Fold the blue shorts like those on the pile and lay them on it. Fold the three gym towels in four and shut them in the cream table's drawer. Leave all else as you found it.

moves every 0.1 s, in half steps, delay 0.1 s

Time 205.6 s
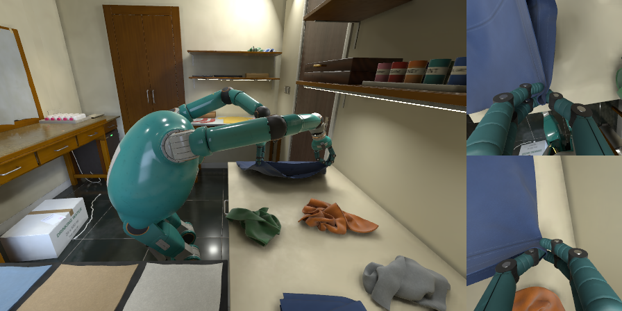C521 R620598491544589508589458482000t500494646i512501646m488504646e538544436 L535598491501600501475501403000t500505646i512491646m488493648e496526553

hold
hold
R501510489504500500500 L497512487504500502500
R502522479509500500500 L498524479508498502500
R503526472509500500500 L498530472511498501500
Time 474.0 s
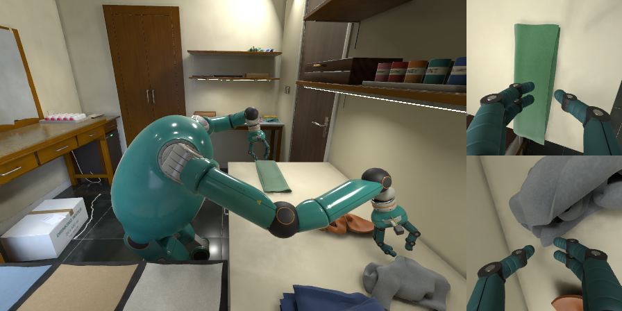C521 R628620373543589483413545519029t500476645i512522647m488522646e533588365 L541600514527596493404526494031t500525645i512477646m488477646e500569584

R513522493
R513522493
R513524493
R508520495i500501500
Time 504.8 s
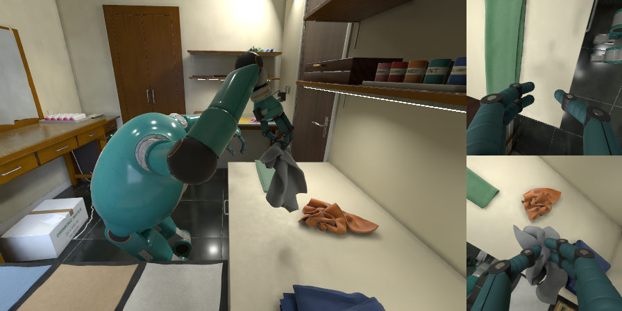C521 R537546400547588504557473423003t500489644i512508647m488511646e481539345 L510600532527596495404526487031t500525645i512477646m488477646e465569600

hold
hold
hold
hold
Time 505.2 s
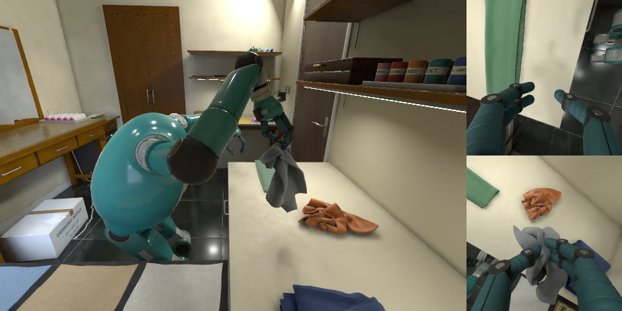C521 R537546400547588504557473423003t500489644i512508647m488511646e481539345 L510600532527596495404526487031t500525645i512477646m488477646e465569600

hold
Le493476505
Le486452510
Le482442512
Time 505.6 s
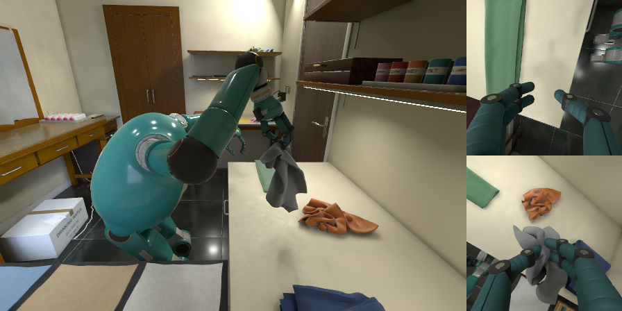C521 R537546400547588504557473423003t500489644i512508647m488511646e480539345 L510601532527596495404526487031t500525645i512477646m488477646e465567600

Le483442508
Le485446504
Le485452504
Le488456502
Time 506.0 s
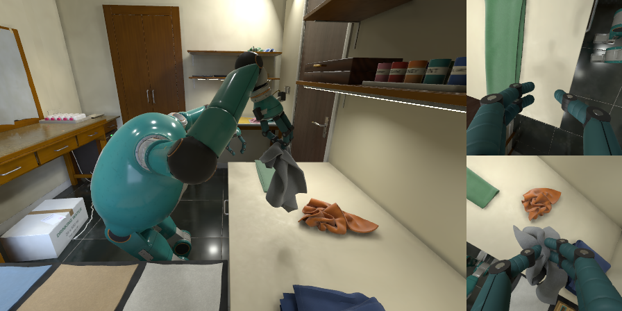C521 R537545400547588504557473423003t500489644i512508647m488511646e480539345 L510600532527596495404526487031t500525645i512477646m488477646e461555602

Le486456500
Le488460498
L500500502e488458496
Le488464498
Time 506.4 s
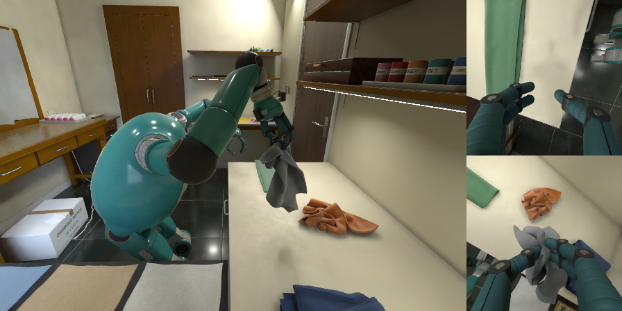C521 R537546400547588504557473423003t500489644i512508647m488511646e480538345 L510601532527596495404526487031t500525645i512477646m488477646e459546601

Le493470495
hold
hold
hold
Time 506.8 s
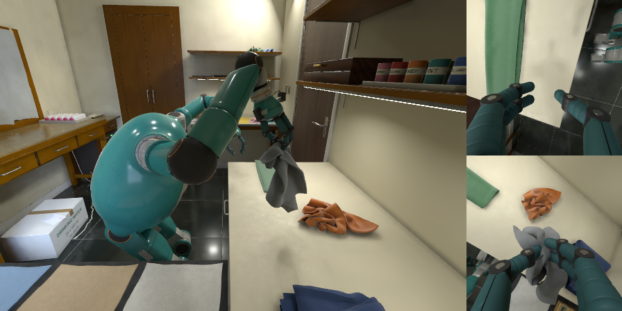C521 R537546400547588504557473423003t500489644i512508647m488511646e481539345 L510600532527596495404527487031t500525645i512477646m488477646e458540600

hold
L500500498498500500500t500506500i500493500m500494500
R500500502500498500500 L501498496t500514500i500485500m500485500
R499500504500496500500 L501498492496500501500
R501500504500496500500 L504496488493500503500t500509500
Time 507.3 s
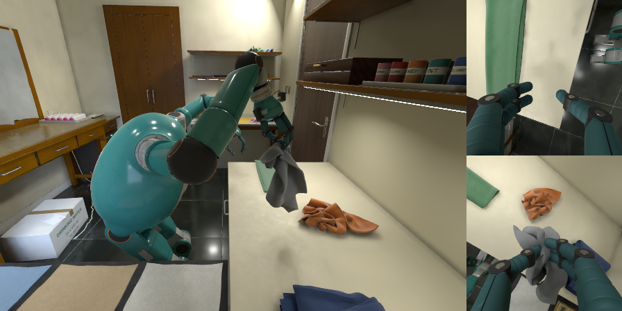C521 R537546400547588504558473423003t500489644i512508647m488511646e481539345 L510600532527596494404526487036t500527645i512474647m488474646e457540601

R501500506500494500500 L504496486490498503500
R501500508500492500500 L507494483488498502500
R501498510500490500500 L507492479485500504500
R502498512500488500500 L508492475483500506500
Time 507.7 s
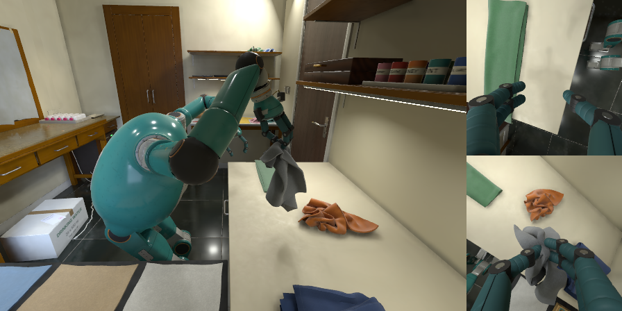C521 R537546401547588506561473426003t500489644i512508646m488510645e481539345 L511599529525596488404523484059t500539645i512462646m488462646e458540600

R502500514502486500500 L508492471481500505500
R502500514502486500500 L509490469479500505500
R502500514500486500500 L509490465479498505500
R502500516500484500500 L509490463477498507500
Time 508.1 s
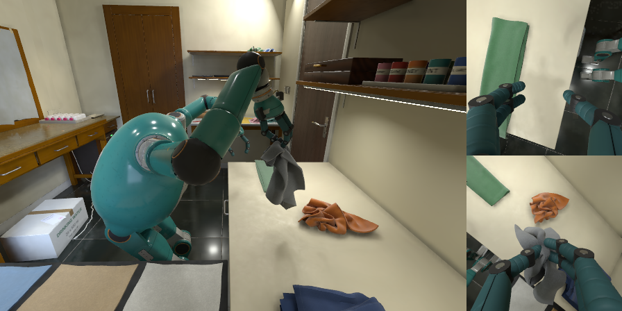C521 R538545404546588511568473432002t500489644i512507646m488510645e482540346 L513597522521594474403517482059t500539645i512462646m488462646e459541600

R501500518500482500500 L512488461475500506500
R503500519500482500500 L512488461473500506500
R503500519500482500500 L512488459473498506500e508506497
R503500521500480500500i500479489 L512488457473498508500e510506497
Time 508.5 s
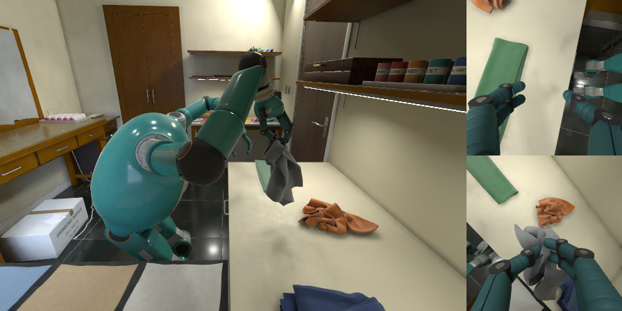C521 R538546408544588516576473441002t500489644i512507646m488509645e485540347 L515595513517589458403508479059t500539645i512462646m488462646e462544599

R503498521500480498500 L513486455471498508500
R503498521502480498500 L513488455471500508500
R501500520502480500500 L513488455471500508500
R503500521500480500500 L513488453471498508500
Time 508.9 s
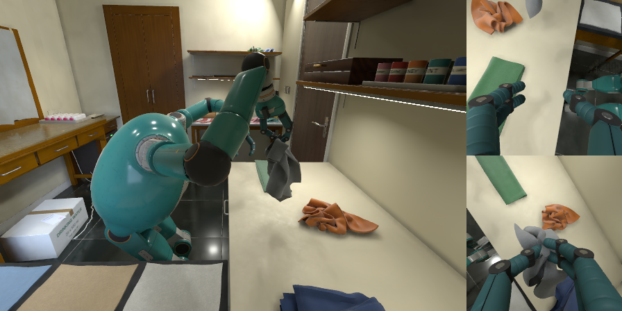C521 R539545413542588523584473453001t500489644i512507646m488509645e487542349 L517592503512579440403497477059t500539645i512462646m488462646e465546598

R503500521500480500500 L511488455471498506500
R503500519500480500500 L511490455471498506500
R503500519500482500500 L512490457471498508500
R503500519500482500500 L512490457473500506500
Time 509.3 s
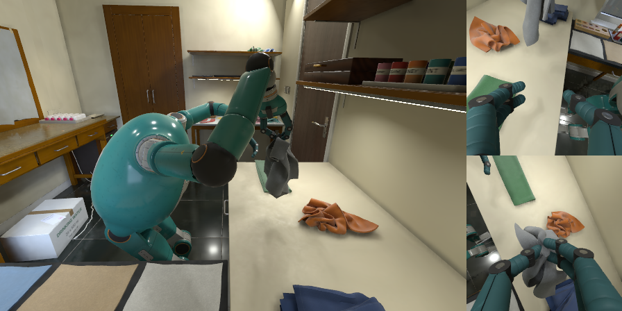C521 R539545417538588529590473466001t500489644i512507646m488508645e491543351 L520589493508565424403487478059t500539645i512462646m488462646e469552597

R501500518500482500500 L510490459475500506500
R501500518500482500500m500483492 L508490461475498506500e518526488
R502500516500484500500 L509490465477498505500
R502500514500486500500 L509492467479500505500
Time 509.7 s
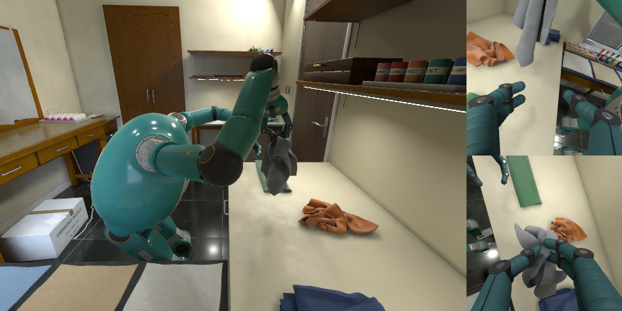C521 R540546422533588533594473479001t500489644i512506646m488508644e494544353 L522586483505549413404477481059t500539645i512462646m488462646e474558595

R502502512500488500500 L509494469481500505500
R502500512500488500500 L508494473483498506500
R503498510500490500500 L505494477485498504500
R501498510500490500500 L503496480486500502500
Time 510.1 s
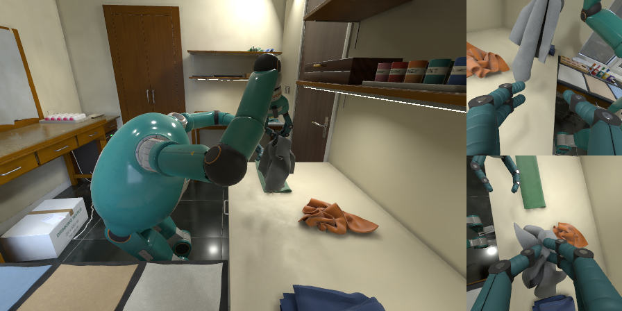C521 R540546424530588536595473487001t500489644i512506646m488508644e496545355 L523584477504538407405472485059t500539645i512462646m488462646e477565592

R501500508500492500500 L503496482488500502500
R501500506500494500500 L504496486492500503500
L503498490496500501500
R500500502500498500500 L501500494
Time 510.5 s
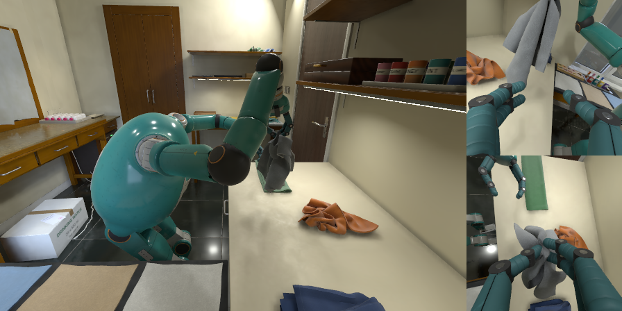C521 R540546427528588538596473493000t500489644i512506646m488507644e498545356 L524583473503528404406468487059t500539645i512462646m488462646e479570590

L498500498498500500500
hold
L500500500
hold
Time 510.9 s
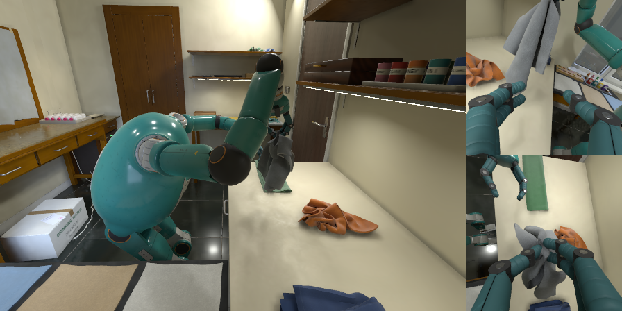C521 R540546427527588538596473494000t500489644i512506646m488507644e498545357 L524583472503527404406467488059t500539645i512462646m488462646e479571590

hold
hold
hold
hold
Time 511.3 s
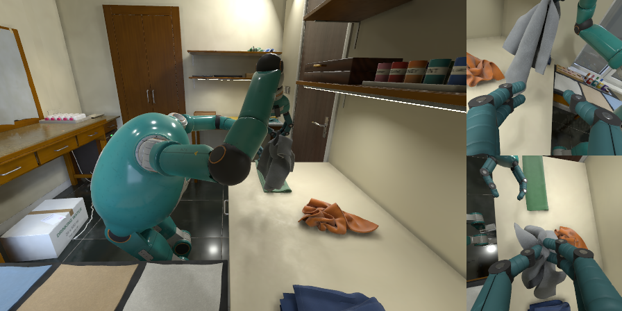C521 R540546427527588538596473494000t500489644i512506646m488507644e498545357 L524583472503527404406467488059t500539645i512462646m488462646e479571590

hold
hold
hold
hold
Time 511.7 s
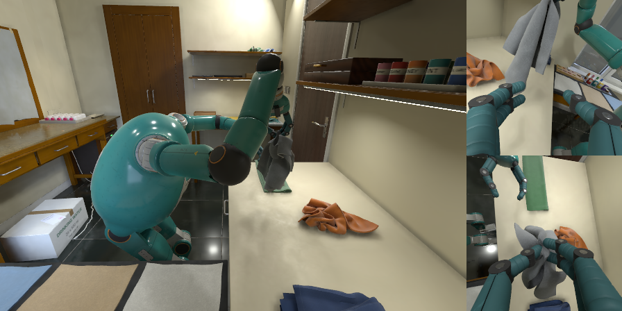C521 R540546427527588538596473494000t500489644i512506646m488507644e498545357 L524583472503527404406467488059t500539645i512462646m488462646e479571590

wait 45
L500500488501494494500t500494500i500506500m500506500
L500500476504488486500t500488500i500512500m500512500
L498500471505484482500t500488500i500512500m500512500
L498500473503484482500t500496500i500503500m500503500
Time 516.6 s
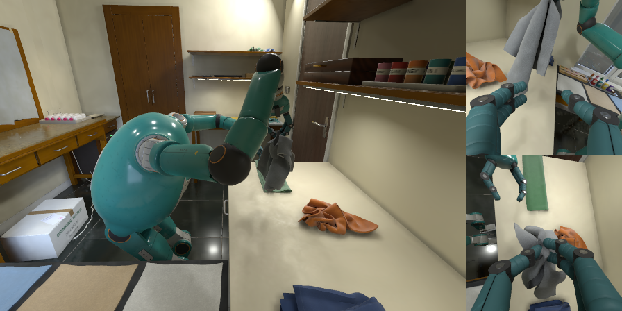C521 R541546427527588538596473494000t500489644i512506646m488507644e498545357 L524583469509528404405472483050t500534646i512467647m488467646e480569589

L500500474503486482500t500486496i500510498m500510498
L498500473505486482500t500496499i500503499m500503499
L496500475502488486500t500488497i500510498m500510498
L497498479502490488500t500505502i500498501m500498501
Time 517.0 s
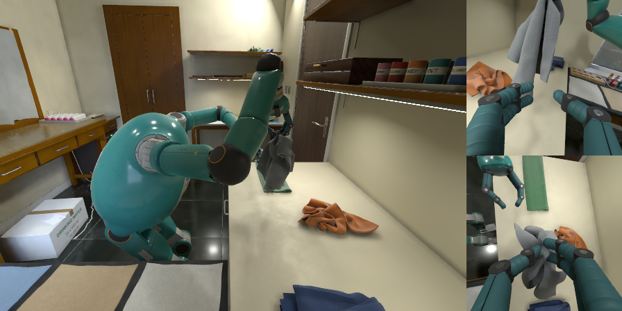C521 R540546427527588538596473494000t500489644i512506646m488507644e498545357 L525583464521528406405484474030t500523644i512475646m488475646e483552586

L500500484504490488500m500498501
L503500482504488486500
L503502478504486484500
L508504475503490490500
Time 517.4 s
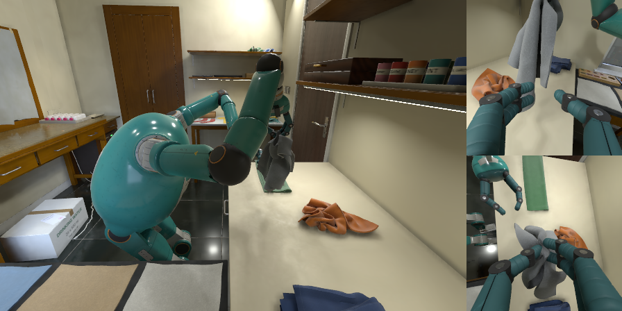C521 R540546427527588538596473494000t500489644i512506646m488507644e498545357 L524583459531526409406493466031t500524645i512476646m488476646e486530573

L510508475503496496500
L512508475
L512508475
L512508475
